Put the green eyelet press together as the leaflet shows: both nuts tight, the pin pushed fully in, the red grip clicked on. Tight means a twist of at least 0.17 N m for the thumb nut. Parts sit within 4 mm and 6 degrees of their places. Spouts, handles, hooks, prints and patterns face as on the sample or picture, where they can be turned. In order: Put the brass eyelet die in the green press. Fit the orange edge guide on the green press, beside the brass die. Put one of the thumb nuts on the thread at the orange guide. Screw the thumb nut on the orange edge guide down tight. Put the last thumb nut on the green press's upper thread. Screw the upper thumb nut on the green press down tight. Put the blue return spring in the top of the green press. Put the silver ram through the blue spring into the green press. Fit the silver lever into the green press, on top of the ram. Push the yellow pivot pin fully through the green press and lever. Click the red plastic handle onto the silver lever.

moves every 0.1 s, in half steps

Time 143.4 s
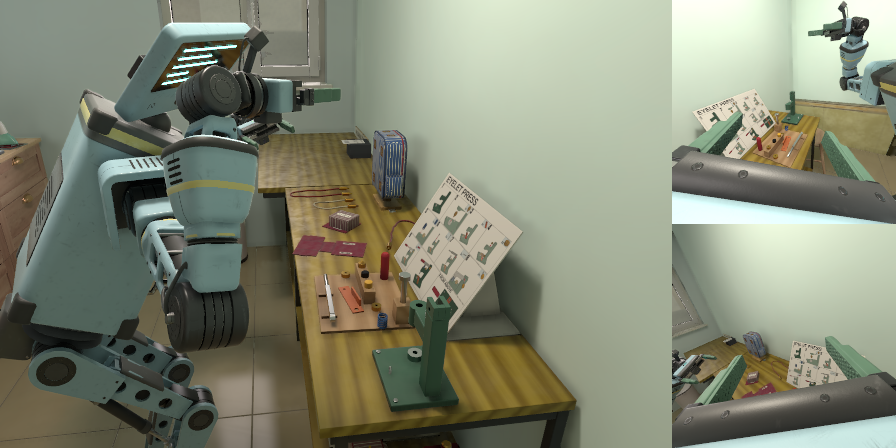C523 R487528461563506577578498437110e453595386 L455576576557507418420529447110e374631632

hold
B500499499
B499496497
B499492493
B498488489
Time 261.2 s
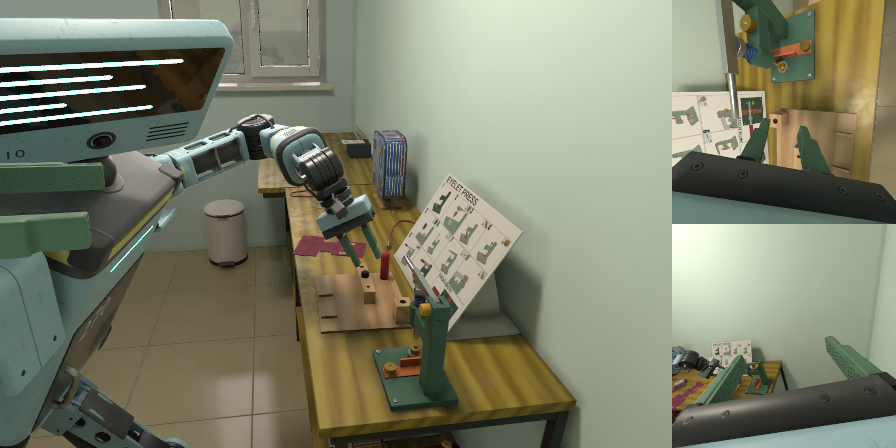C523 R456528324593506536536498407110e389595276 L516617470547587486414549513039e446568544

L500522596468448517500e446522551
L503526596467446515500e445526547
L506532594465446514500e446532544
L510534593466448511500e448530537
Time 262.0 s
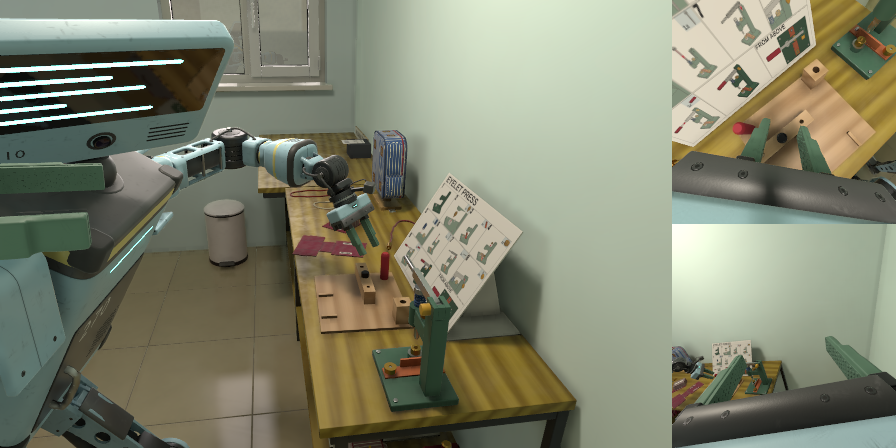C523 R456528324593506536536498407110e389595276 L520633513547584474434515426039e424580561

L528546577474458495500
L524542565476464495500
L519532548482474496500
L513522533490484497500
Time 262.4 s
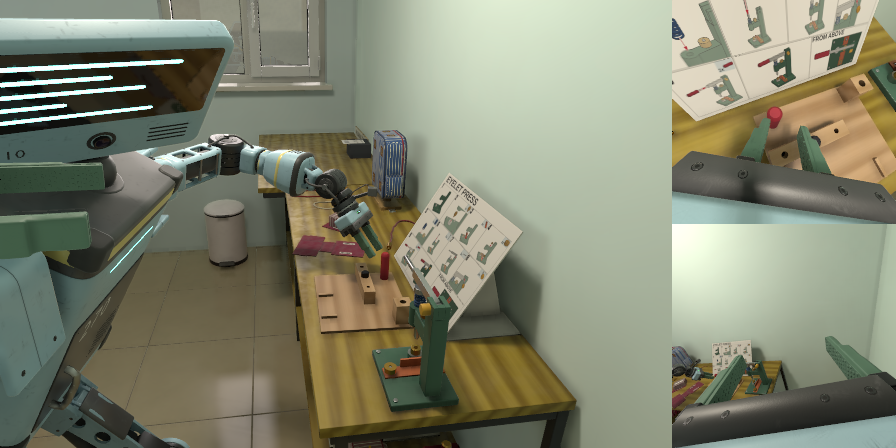C523 R456528324593506536536498407110e389595276 L525642528557578473456501410039e421585562

L507510515496492498500
hold
L500500500
hold
L502502499
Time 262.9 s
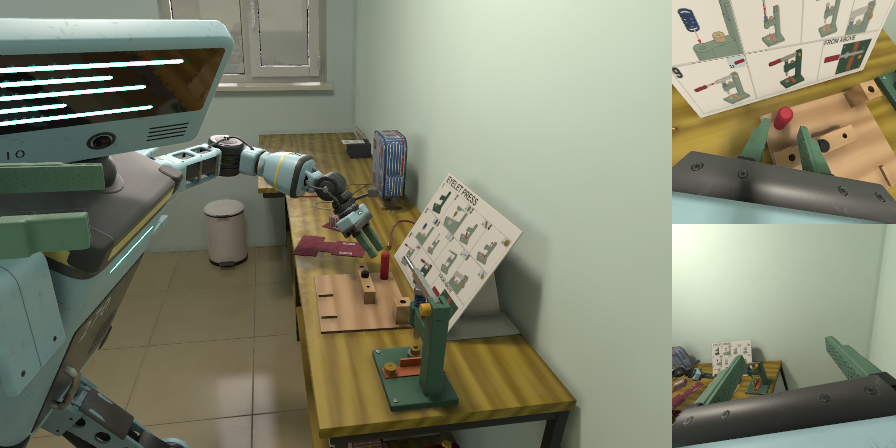C523 R456528324593506536536498407110e389595276 L526643530558577474459500409039e420585562

L508512497
L515520496502500499500
L518524494
L520526493500500497500
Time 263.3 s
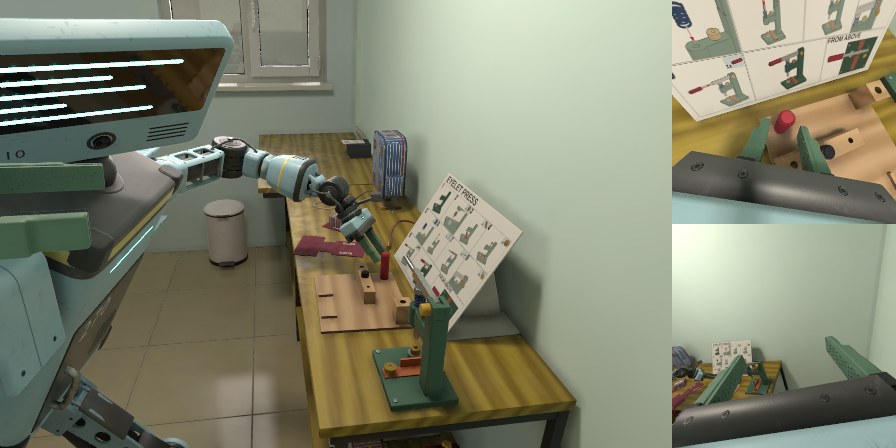C523 R456529324593506536536498407110e389595276 L528646529559577474459501409039e423586561

L520526493
L520524493
L517520492
L512516493
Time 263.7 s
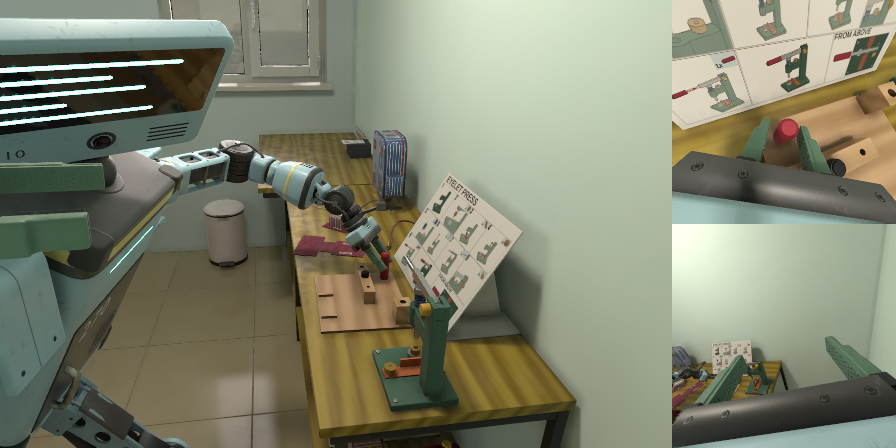C523 R456529324593506536536498407110e389595276 L533652527559576474459501409039e428589559

L509508498
hold
hold
hold
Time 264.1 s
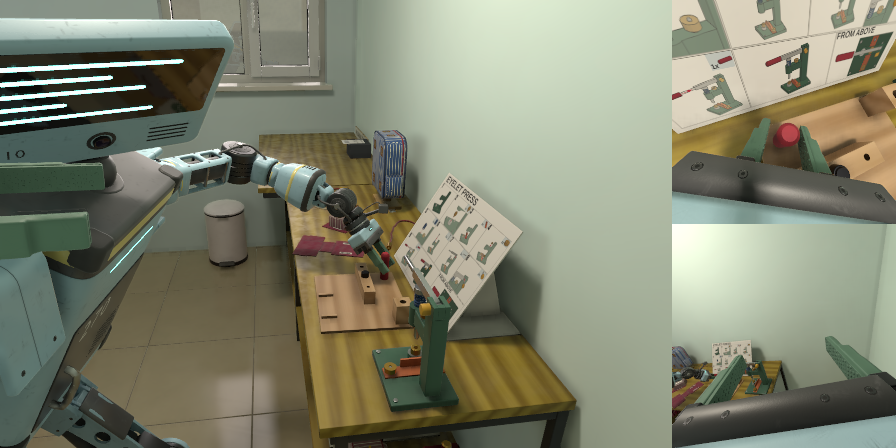C523 R456528324593506536536498407110e389595276 L534653527559576474459501409039e429589558

L500500500500500500461
hold
hold
hold
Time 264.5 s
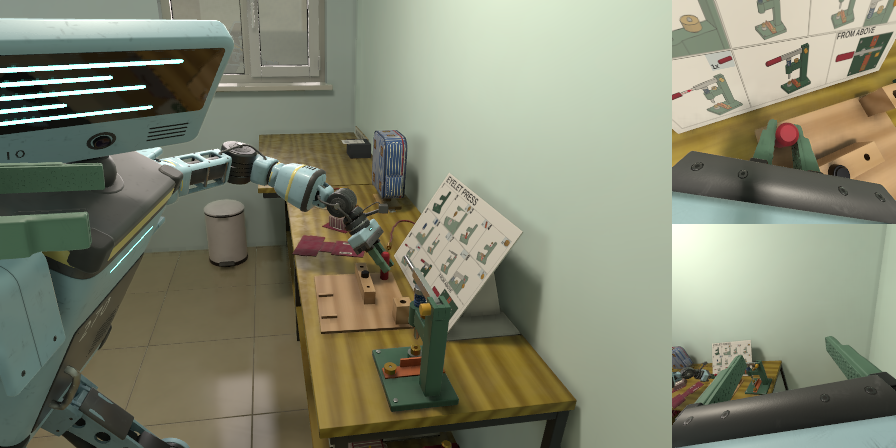C523 R456528324593506536536498407110e389595276 L534653527559576474459501409021e429589558

L499490498e498488501
L499472498
L500454500500498500500
L498448497498496504500
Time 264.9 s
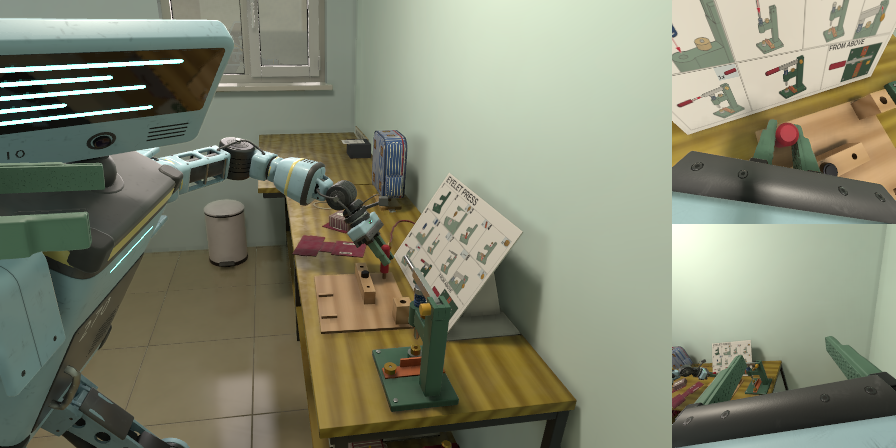C523 R456528324593506536536498407110e389595276 L534647527559576475460501408021e428586559

L498450487494488515500
L494458472488474527500
L491466462482464536500
L489468456477458543500
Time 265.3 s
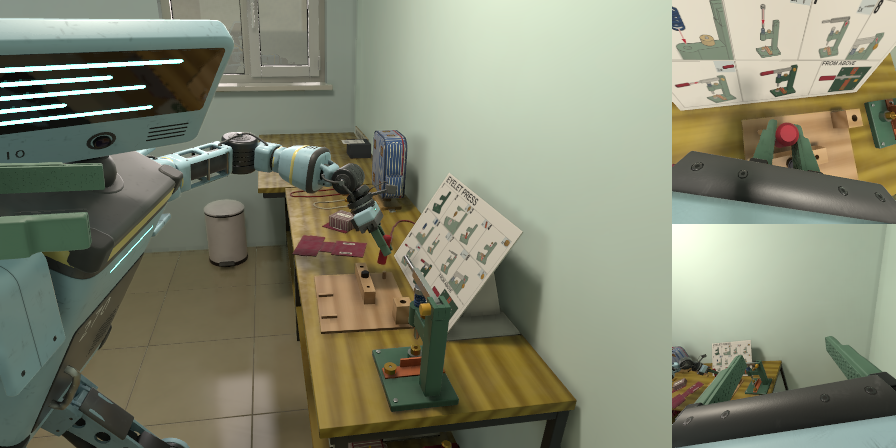C523 R456529324593506536536498407110e389595276 L532638520547585477482484403021e432582557

L490466450473456543500
L490464447469456541500
L490464447463456538500
L490462447460456533500e519488485
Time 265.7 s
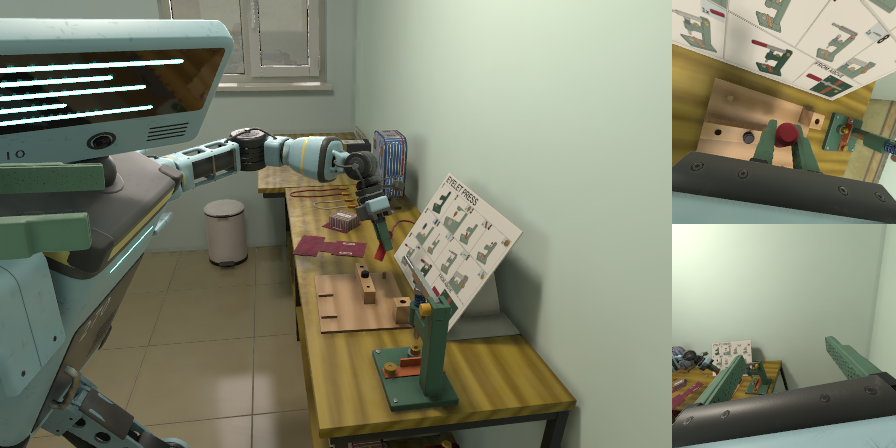C523 R457529324593506536536498407110e389595276 L530630509530590468523461411021e439578551

L492460446457456530500e507488492
L493460445456454528500
L496460445454454525500
L497460447453456524500
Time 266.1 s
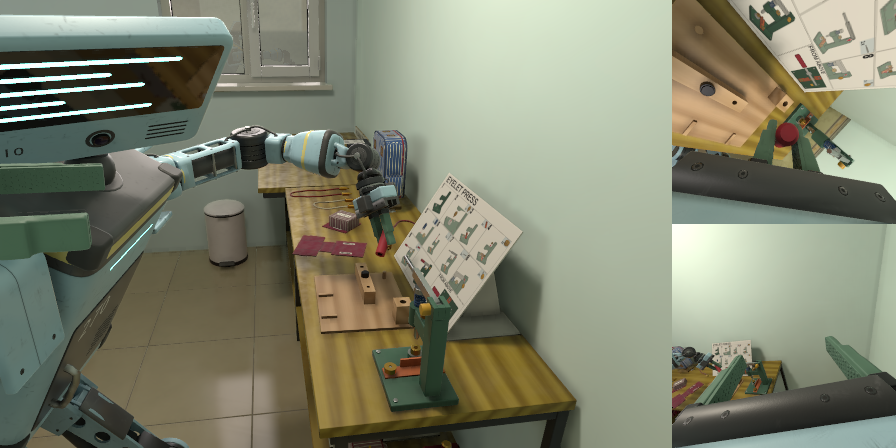C523 R457529324593506536536498407110e389595276 L529621497528581448559443442021e441577550

L498456448452456519500
L500456447451454515500
L500458450451456512500
L502462456454460510500
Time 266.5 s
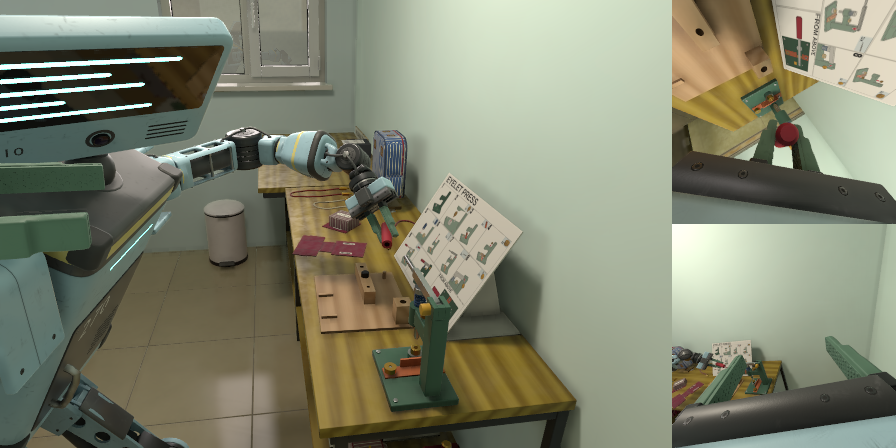C523 R456529324593506536536498407110e389595276 L529612486540562433577437488021e436578554

L503468465464466505500
L501476474474476502500
L500486487484486499500
L501494494
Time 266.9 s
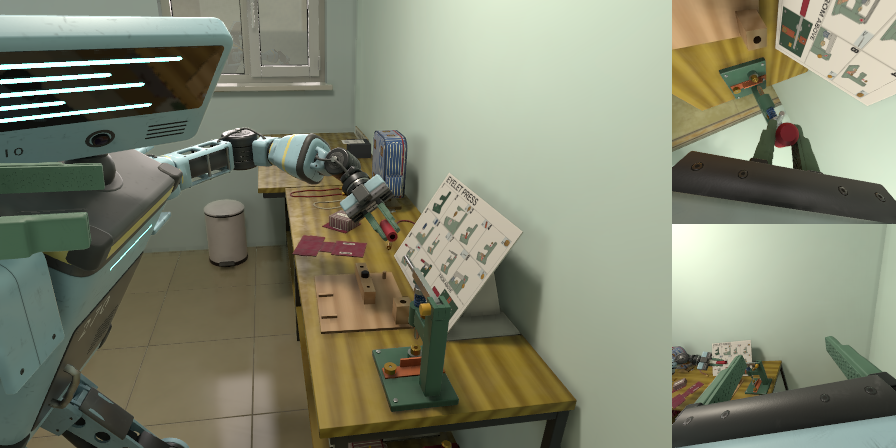C523 R456528324593506536536498407110e389595276 L529608481550551430578438511021e433579556

hold
hold
hold
L510514503
L521530504
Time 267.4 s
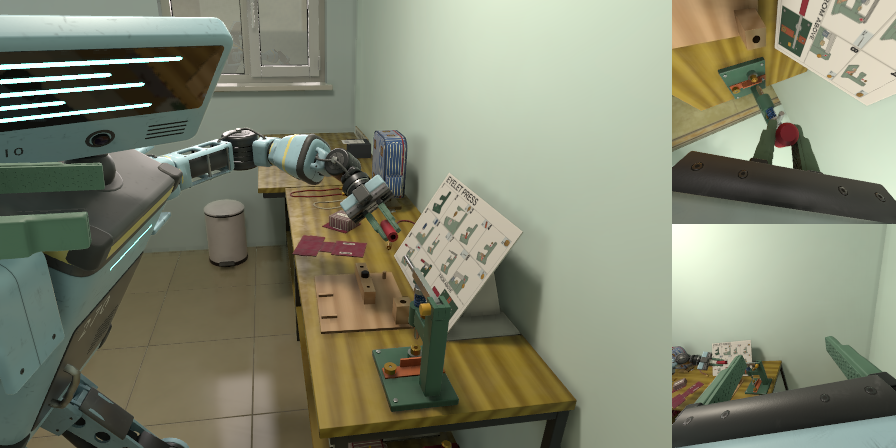C523 R456528324593506536536498407110e389595276 L530609481550551430578438511021e434580556

L525538503
L527538502
L522532499500498497500
L515522493
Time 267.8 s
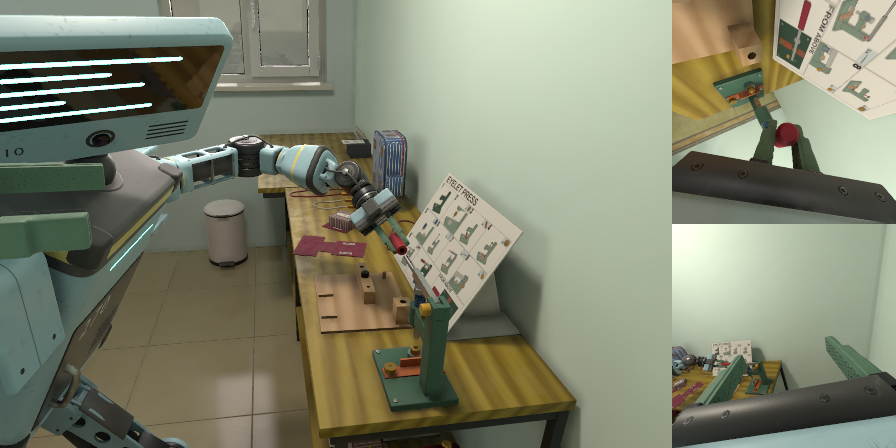C523 R457529324593506536536498407110e389595276 L535617481550551430577438511021e437583553

L509510488e510496493
L505504484
L504500482
L504500482
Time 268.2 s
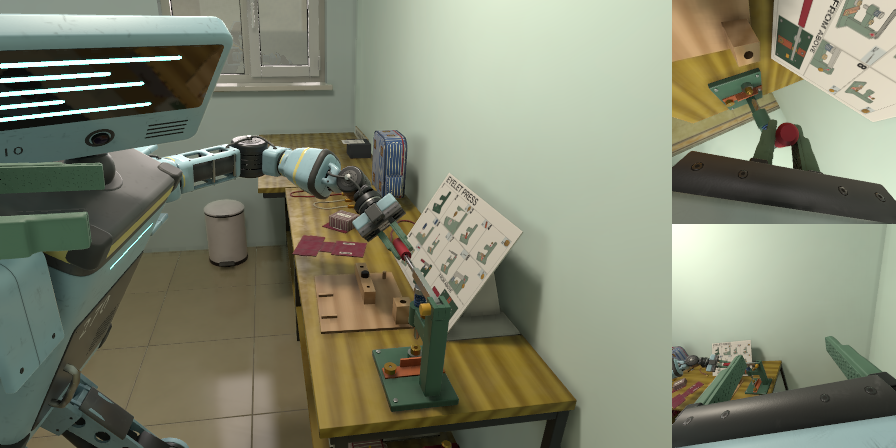C523 R456529324593506536536498407110e389595276 L537618478551550430577437511021e440583551

L503498480
L502500483
L500500490
L500500497
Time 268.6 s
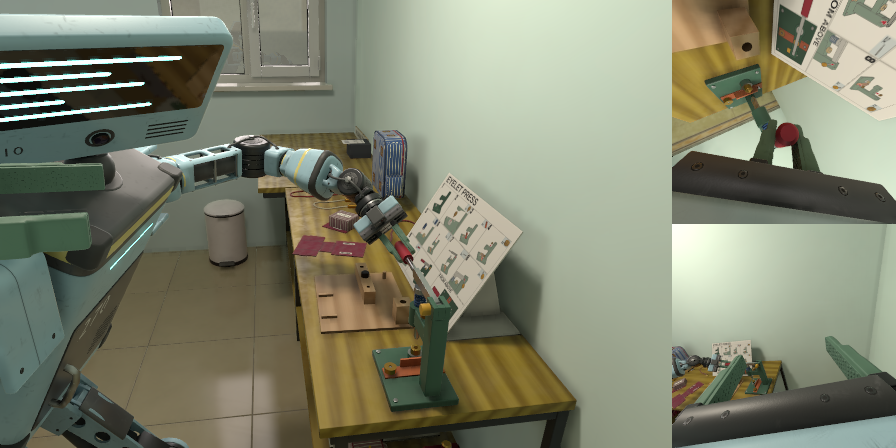C523 R457529324593506536536498407110e389595276 L537618475551550430577437511021e441582550

hold
hold
L501500484
L503500468
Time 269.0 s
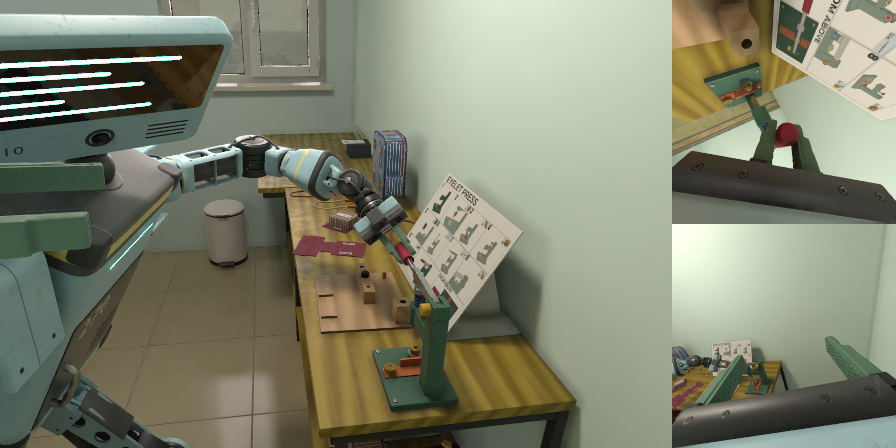C523 R456528324593506536536498407110e389595276 L537618472551550430577437511021e442582550

L506500458
L507500457
L505500461
L504502469
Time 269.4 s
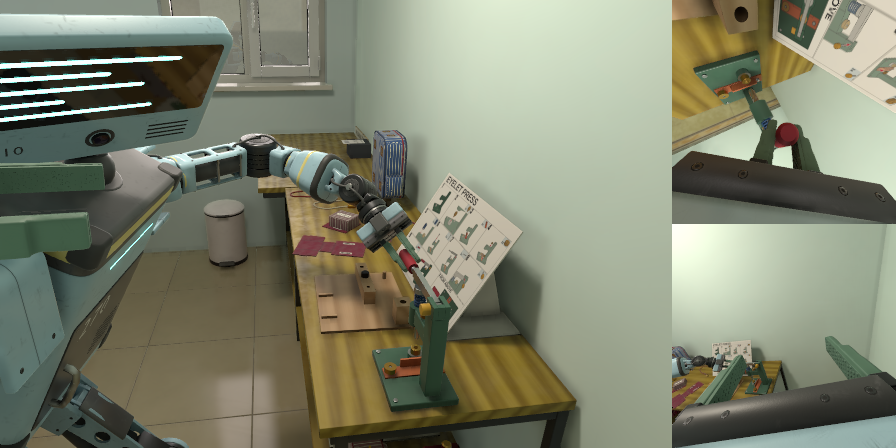C523 R456529324593506536536498407110e389595276 L538618465551550430577437511021e446580546

L504502472
L503502475
L502502473501500502500
L505502466
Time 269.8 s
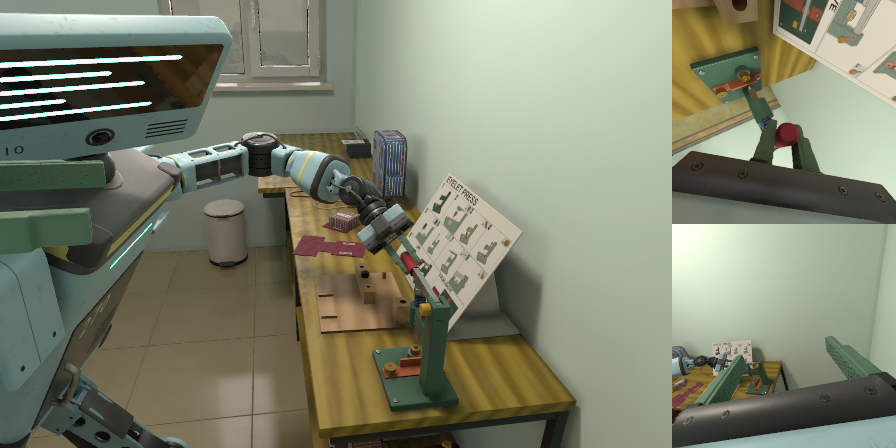C523 R456528325593506536536498407110e389595276 L539618462551551431577437511021e448579544

L505502461
L506502458
L505502461
L505502466
L503502478
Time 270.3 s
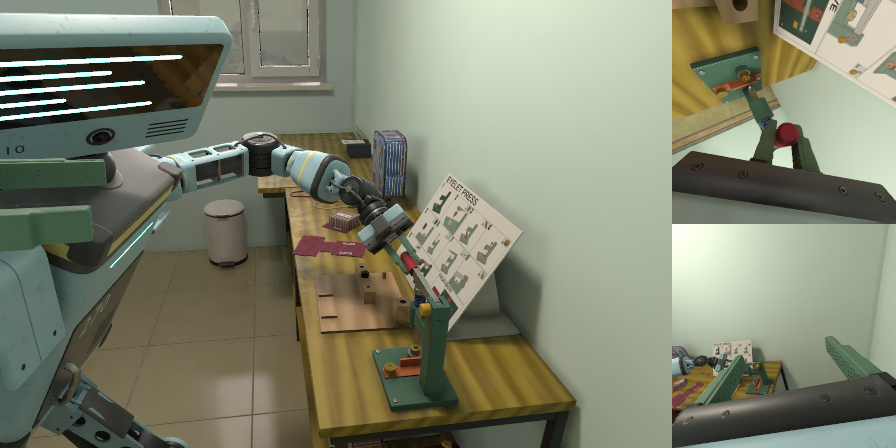C523 R456528325593506536536498407110e389595276 L539618462551551431577437511021e448579544

L502502489
L500502497
L500502503
L499502506
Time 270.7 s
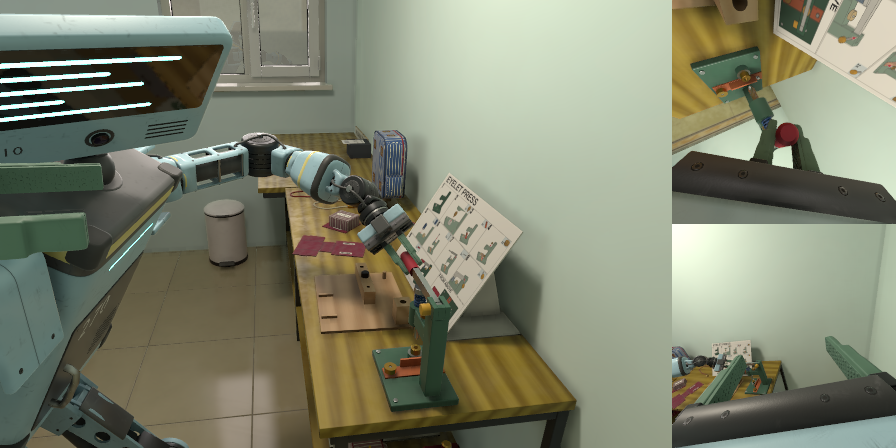C523 R456529324593506536536498407110e389595276 L539618462551551430577437511021e448580544

L497500510
L498500511
hold
L500502510
hold
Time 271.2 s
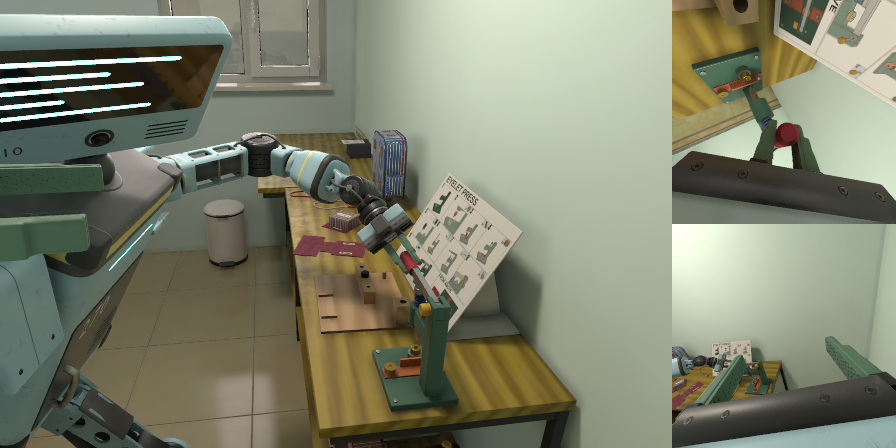C523 R456529324593506536536498407110e389595276 L539618462551551431577437510021e447580544

L498502511500500500514
hold
hold
hold
